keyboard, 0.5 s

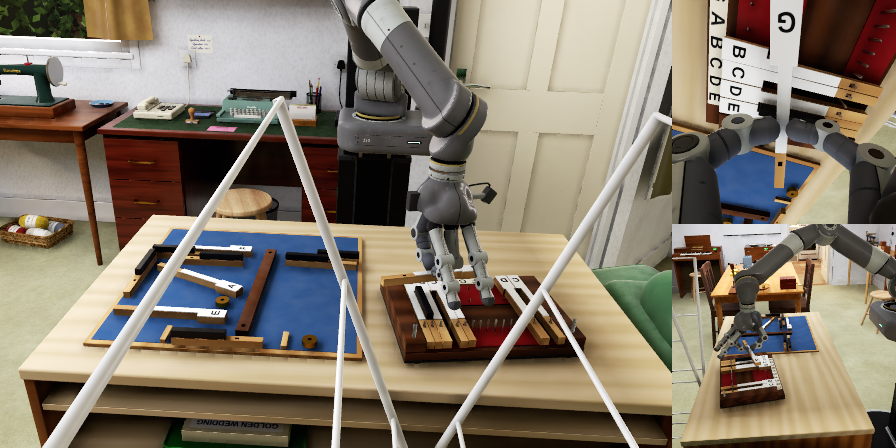R 189 471 838, -2 100 -5, 30 -4 -95, 4, tips 0 -16 158, 30 125 156, 0 12 160, -30 126 155. Base. Camera 570, 1 42 91, 100 -3 0

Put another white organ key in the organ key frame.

> d46 s8 i1 q37 j1 x4
